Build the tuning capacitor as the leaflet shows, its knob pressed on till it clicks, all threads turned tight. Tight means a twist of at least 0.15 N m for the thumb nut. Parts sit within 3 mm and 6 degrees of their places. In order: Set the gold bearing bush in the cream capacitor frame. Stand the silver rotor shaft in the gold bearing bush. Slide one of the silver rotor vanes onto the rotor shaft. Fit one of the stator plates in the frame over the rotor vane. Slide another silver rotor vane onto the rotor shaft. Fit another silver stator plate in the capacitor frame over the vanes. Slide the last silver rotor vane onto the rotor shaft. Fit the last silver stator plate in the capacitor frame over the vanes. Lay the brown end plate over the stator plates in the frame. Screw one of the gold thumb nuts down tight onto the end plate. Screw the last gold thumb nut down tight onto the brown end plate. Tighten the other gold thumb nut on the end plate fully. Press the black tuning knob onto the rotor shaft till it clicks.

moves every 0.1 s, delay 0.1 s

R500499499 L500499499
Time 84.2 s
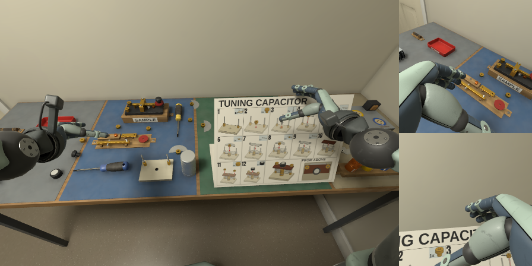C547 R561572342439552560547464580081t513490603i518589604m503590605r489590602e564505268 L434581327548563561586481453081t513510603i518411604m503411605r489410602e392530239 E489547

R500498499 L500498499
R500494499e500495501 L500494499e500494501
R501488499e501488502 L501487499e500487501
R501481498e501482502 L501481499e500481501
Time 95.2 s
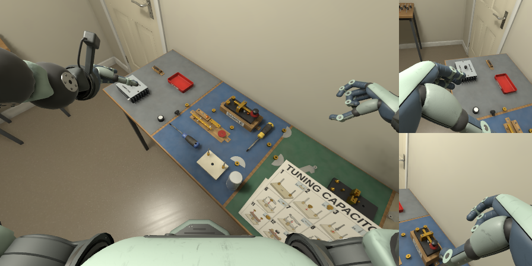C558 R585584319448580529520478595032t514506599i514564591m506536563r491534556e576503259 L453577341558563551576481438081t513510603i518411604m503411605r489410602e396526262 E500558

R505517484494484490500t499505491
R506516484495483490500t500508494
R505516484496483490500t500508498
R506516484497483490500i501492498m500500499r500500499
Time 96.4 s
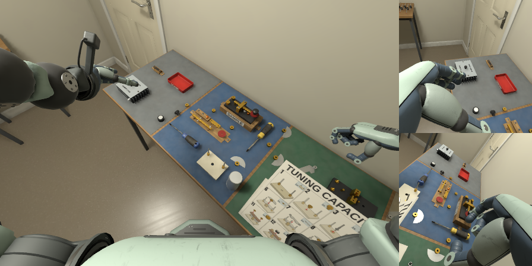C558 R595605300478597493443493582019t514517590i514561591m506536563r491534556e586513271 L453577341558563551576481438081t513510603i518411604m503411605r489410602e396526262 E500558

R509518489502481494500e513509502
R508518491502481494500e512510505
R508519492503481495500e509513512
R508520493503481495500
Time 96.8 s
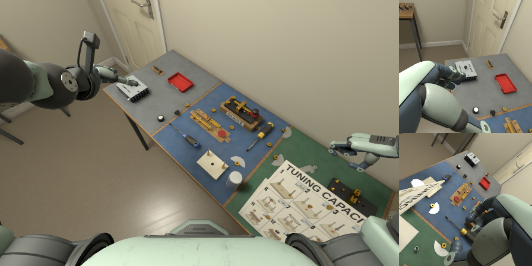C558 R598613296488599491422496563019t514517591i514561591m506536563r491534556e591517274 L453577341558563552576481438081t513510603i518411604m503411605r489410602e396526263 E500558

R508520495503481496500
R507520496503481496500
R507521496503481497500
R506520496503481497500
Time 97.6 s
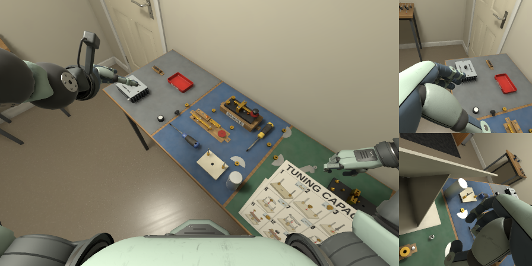C558 R605631294499600497401499512019t514517591i514561591m506536563r491534556e596532286 L453577341558563551576481438081t513510603i518411604m503411605r489410602e396526262 E500558

R504521499502480499500
R503521499502480499500
R502521499502481500500
R501522499502484500500
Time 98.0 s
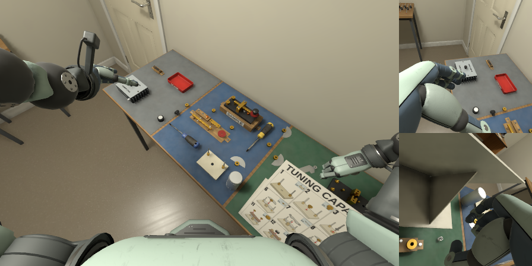C558 R606640294500600499401500483019t514517591i514561591m506536563r491534556e596541292 L453577341558563551576481438081t513510603i518411604m503411605r489410602e396526262 E500558

R500520499501489500500
R500512498500494500500
hold
hold
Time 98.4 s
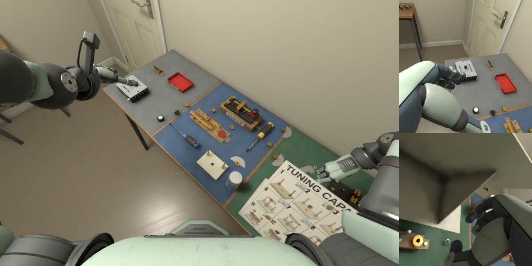C558 R607646294499600500404499473019t514517591i514561591m506536563r491534556e596547294 L453577341558563551576481438081t513510603i518411604m503411605r489410602e395526262 E500558

hold
hold
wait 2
R499498499
hold
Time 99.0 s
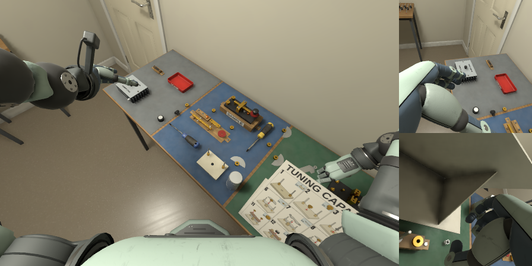C558 R607646294500600500404500473019t514517591i514561591m506536563r491534556e596546294 L453577341558563551576481438081t513510603i518411604m503411605r489410602e396526262 E500558

hold
hold
R499514497
R498529496
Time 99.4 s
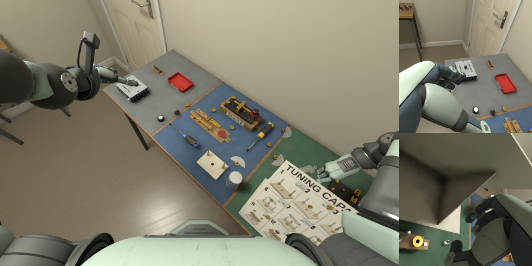C558 R607646294500600500404500473019t514517591i514561591m506536563r491534556e596548295 L453577341558563551576481438081t513510603i518411604m503411605r489410602e396526262 E500558

R498540496
R498541497
R498538496
R499529498501500499500
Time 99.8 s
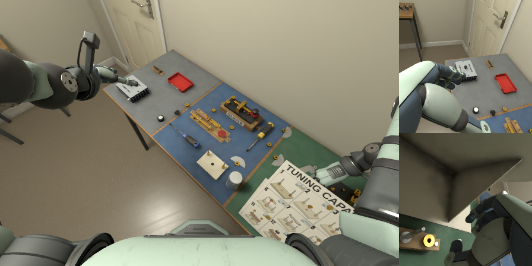C558 R606662292499600500404499473019t514517591i514561591m506536563r491534556e599561296 L453577341558563551576481438081t513510603i518411604m503411605r489410602e395526262 E500558

R499515499
hold
R499500499
hold
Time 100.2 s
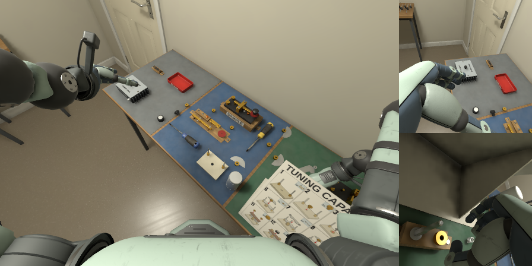C558 R606668292500600500404500473019t514517591i514561591m506536563r491534556e600564296 L453577341558563551576481438081t513510603i518411604m503411605r489410602e395526262 E500558

R500501499
R500508499
R500517499
R500523499
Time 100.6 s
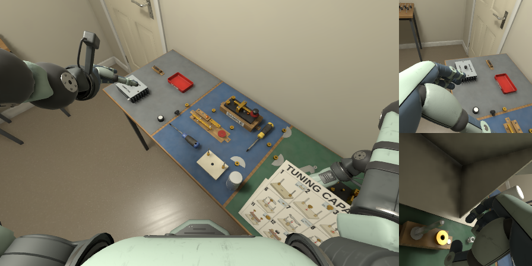C558 R606670292500600500404500473019t514517591i514561591m506536563r491534556e600567296 L453577341558563551576481438081t513510603i518411604m503411605r489410602e396526262 E500558

R500523500
R499520500
R499515499
R500509499
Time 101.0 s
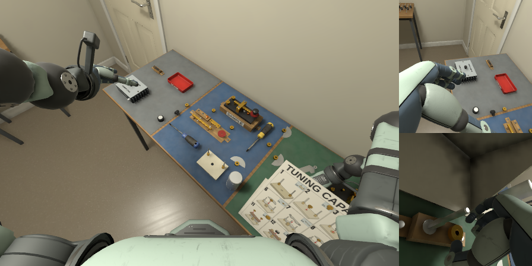C558 R606680292500600500404500473019t514517591i514561591m506536563r491534556e602575294 L453577341558563551576481438081t513510603i518411604m503411605r489410602e395526262 E500558

hold
R499499499
hold
R499499499
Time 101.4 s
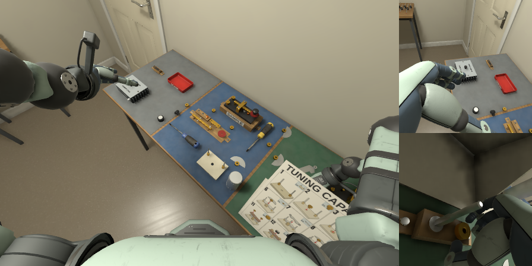C558 R606681292500600500404500473019t514517591i514561591m506536563r491534556e602576294 L453577341558563551576481438081t513510603i518411604m503411605r489410602e395526262 E500558

Rt500502500i500499500
Rt501505500i501495500
hold
Ri500495500
Rt500502500i500495500
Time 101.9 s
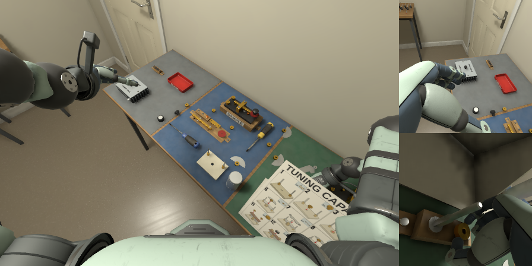C558 R606681292500600500404500473013t514521591i515556591m506536563r491534556e602576294 L453577341558563551576481438081t513510603i518411604m503411605r489410602e395526262 E500558

Rt500502500
Rt500502500i500495500
Rt500503500i500501500
Rt500500499i500499499r500500499
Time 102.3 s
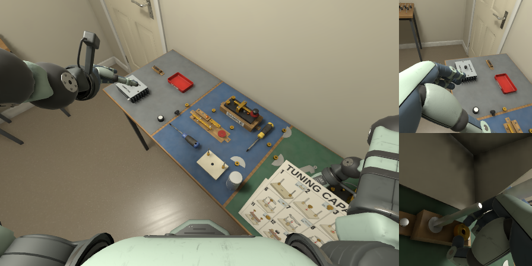C558 R606681292500600500404500473009t514523591i515554592m506536562r491534556e602576294 L453577341558563551576481438081t513510603i518411604m503411605r489410602e396526262 E500558

Rt500502498i501496498m500500499r500500498
Rt500504498i501493497m500500497r500500497
hold
Rt501505499i501493498m500500497r500500498
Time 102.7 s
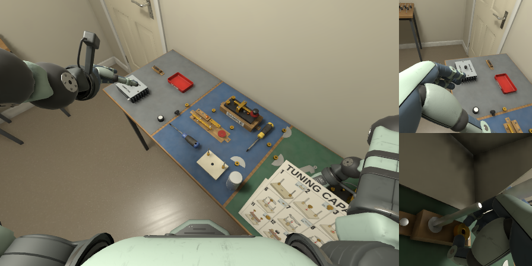C558 R606681292500600500404500473008t514524590i515553591m506536560r491534553e602576294 L453577341558563551576481438081t513510603i518411604m503411605r489410602e396526262 E500558

Rm500500497r500500498
Ri501493497r500500498
Rm500500497r500500498
Rr500500498
R500499499
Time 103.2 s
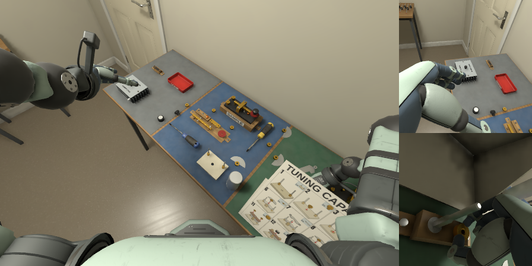C558 R606681292500600500404500473008t515524590i515553592m506537556r491534551e602576294 L453577341558563551576481438081t513510603i518411604m503411605r489410602e396526262 E500558

R500497499t500505498m500500498r500501498
R500494499
R500492499
R500490499m500501498r500501498
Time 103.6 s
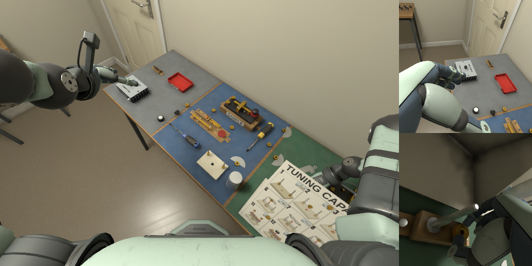C558 R606680292500600500404500473008t515524590i515553592m506537554r491535549e602574295 L453577341558563551576481438081t513510603i518411604m503411605r489410602e396526262 E500558

R499486499
R499483499
R499487499
hold
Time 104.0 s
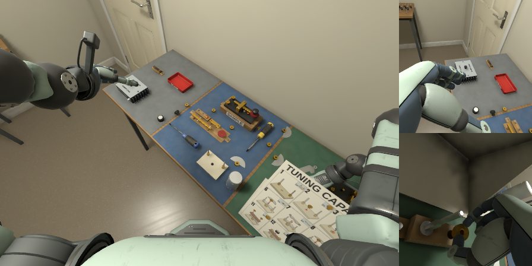C558 R606674292500600500404501473009t515524591i515553592m506538553r491536547e601569295 L453577341558563551576481438081t513510603i518411604m503411605r489410602e395526262 E500558

hold
hold
hold
R492491511494499499500
R484483524489499498500
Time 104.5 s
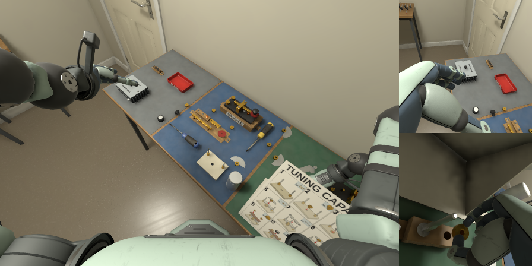C558 R606673292500600499404500473009t515524591i515553592m506538553r491536547e600568296 L453577341558563551576481438081t513510603i518411604m503411605r489410602e395526262 E500558

R475477535486497497500
R470475538485497497500
R465473538486496497500
R463474535487495497500
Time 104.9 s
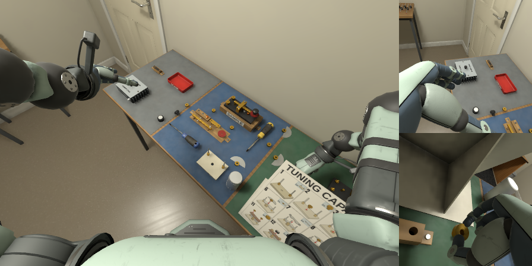C558 R596664307504598479405498469009t515524591i515553592m506538553r491536547e592563301 L453577341558563551576481438081t513510603i518411604m503411605r489410602e396526262 E500558

R459476530490495497500
R454478525492494497500
R450481518495494498500
R446484514497493498500
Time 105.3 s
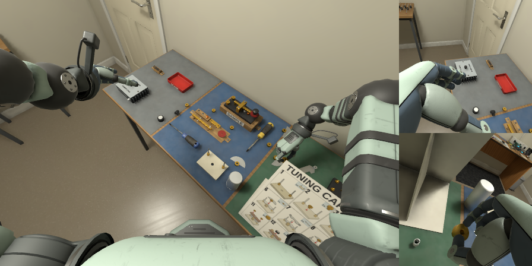C558 R581656317510594467407497463009t515524591i515553592m506538553r491536547e585561304 L453577340558563551576481438081t513510603i518411604m503411605r489410602e395526262 E500558

R445488508499493499500
R444492504500493499500
R443497500503492500500
R444501498505491501500
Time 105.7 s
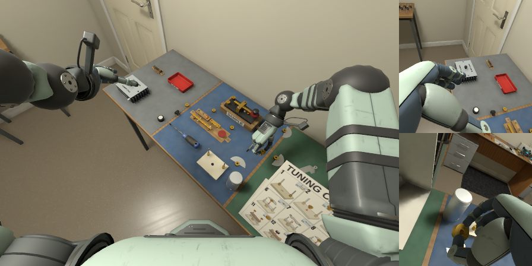C558 R556650322517593467412499452009t515524591i515553592m506538553r491536547e566556308 L453577340558563551576481438081t513510603i518411604m503411605r489410602e396526262 E500558

R444506498507491502500
R446512498509490502500
R449519498511489504500
R454526498512489505500
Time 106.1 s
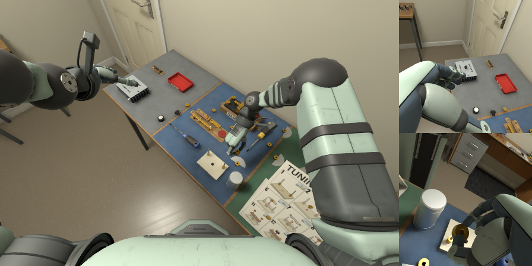C558 R533654322518596479420503440009t515524591i515553592m506538553r491536547e548556309 L453577340558563551576481438081t513510603i518411604m503411605r489410602e396526262 E500558

R464532499513489506500
R475536499513490507500
R487534499510493506500
R496528498506496503500
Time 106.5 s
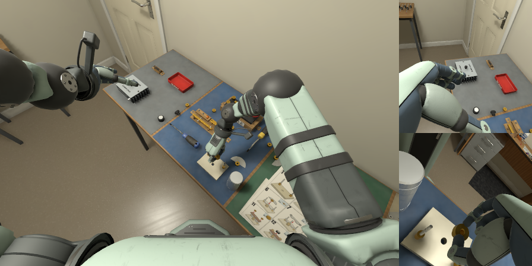C558 R520666322513599497428507431009t515524591i515553592m506538553r491536547e539561308 L454577340558563551576481438081t513510603i518411604m503411605r489410602e396526262 E500558

R501516499503498501500
hold
hold
hold
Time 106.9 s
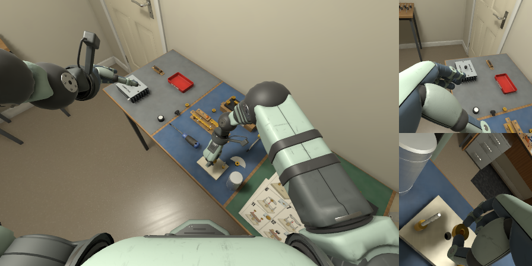C558 R518674323510599503431509428009t515524591i515553592m506538553r491536547e537567308 L454577340558563551576481438081t513510603i518411604m503411605r489410602e396526262 E500558

hold
hold
R502499499
hold
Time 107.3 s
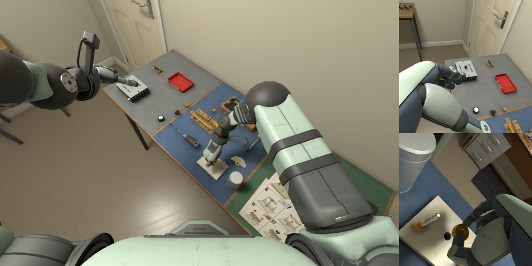C558 R518674323510599503431509428009t515524591i515553592m506538553r491536547e537567308 L454577340558563551576481438081t513510603i518411604m503411605r489410602e396526262 E500558

R502499499
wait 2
R500505498500500499500
R498511498501500499500
R498513498501500499500
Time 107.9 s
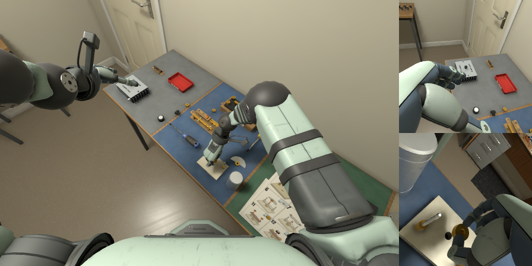C558 R518675322511599503431509428009t515524591i515553592m506538553r491536547e536569308 L454577340558563551576481438081t513510603i518411604m503411605r489410602e396526262 E500558

R498511499501501499500e503509502
R499506499e504505502
R501502498501500500500e503501501
Re501500501
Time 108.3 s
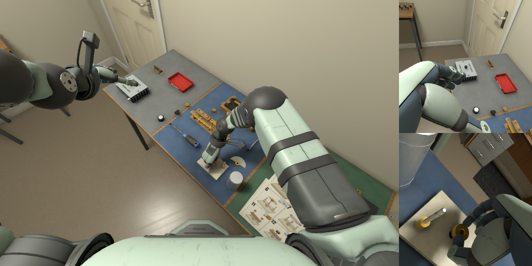C558 R517679322512599504431511429009t515524591i515553592m506538553r491536547e537570308 L454577340558563551576481438081t513510603i518411604m503411605r489410602e396526262 E500558

R501499499
hold
R500502500501500499500
R500506499502500499500
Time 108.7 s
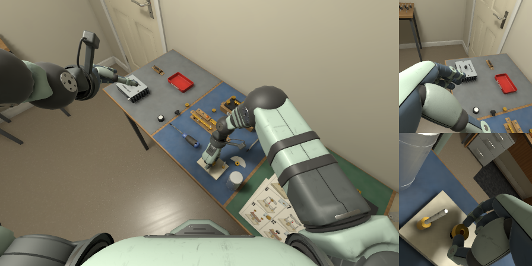C558 R517679322512599504431511429009t515524591i515553592m506538553r491536547e537570308 L454577340558563551576481438081t513510603i518411604m503411605r489410602e396526262 E500558

R500508499e504507502
R501507498
R502504499
hold
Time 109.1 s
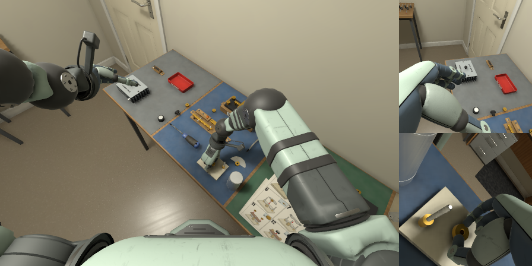C558 R517683322513599506431513429009t515524591i515553592m506538553r491536547e538572308 L454577340558563552576481438081t513510603i518411604m503411605r489410602e396526262 E500558

R501500499
hold
hold
hold
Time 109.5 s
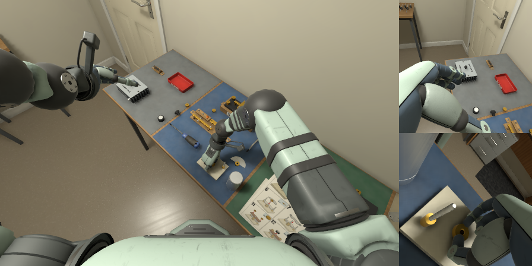C558 R517683322513599506431513429009t515524591i515553592m506538553r491536547e538573308 L454577340558563551576481438081t513510603i518411604m503411605r489410602e396526262 E500558

Rt500503499i501496498
Rt500499500i500499500
Ri500501500
Rt500499500
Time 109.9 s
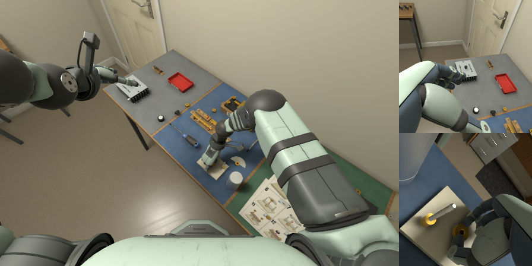C558 R517683322513599506431513429009t515523591i515553592m506538553r491536547e538573308 L454577340558563551576481438081t513510603i518411604m503411605r489410602e396526262 E500558

Rt500499500i500502500
Rt500498500i500502500
Rt499495500i499506500m500499503r500499502
Rm500499506r500499504
Rm500498506r500500505
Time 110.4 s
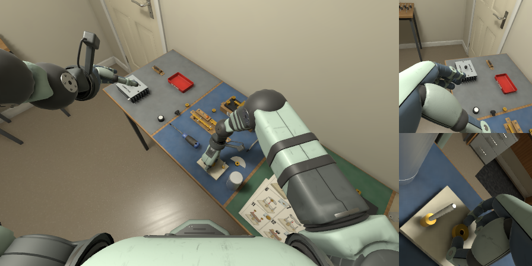C558 R517683322513599506431513429015t514520591i514557592m506537554r491535548e538573308 L454577340558563551576481438081t513510603i518411604m503411605r489410602e396526262 E500558

Ri500502500m500500505r500499505
R500495499m500500504r500499504
R500487498t500501500r500499503
R498478498r500500502e502479500
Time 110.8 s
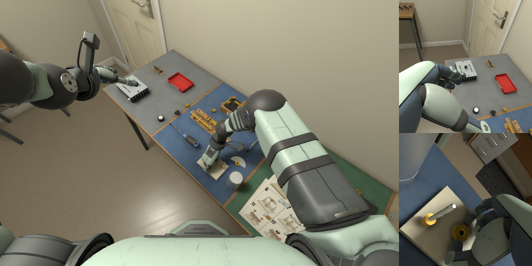C558 R517682322513599506431513429018t514518591i514560592m506536561r491534554e537570308 L454577340558563551576481438081t513510603i518411604m503411605r489410602e396526262 E500558

R497472497m500501501e502473499
R497468497e504470498
R497469497e504472497
R498476498e504481498
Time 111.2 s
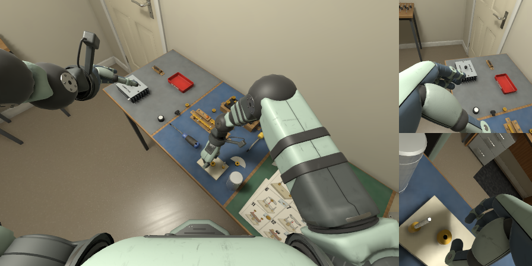C558 R516670322513599506431513429017t514519591i514560592m506537562r491534555e538558307 L454577340558563552576481438081t513510603i518411604m503411605r489410602e396526262 E500558

Re503491499
R501497499
hold
hold
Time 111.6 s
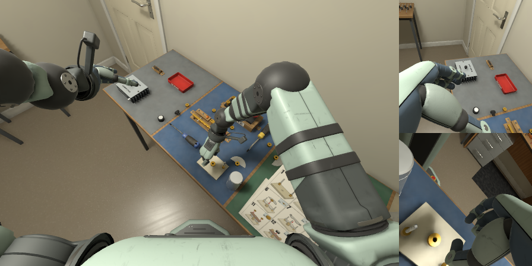C558 R515666322513599506431513429017t514519591i514560592m506537562r491534555e539555307 L454577341558563552576481438081t513510603i518411604m503411605r489410602e396526262 E500558

Rt500499501i499501502
Rt501495507i499507508
Rt500485513i498517513
Rt500476512i499522510
Rt499477506i500518504
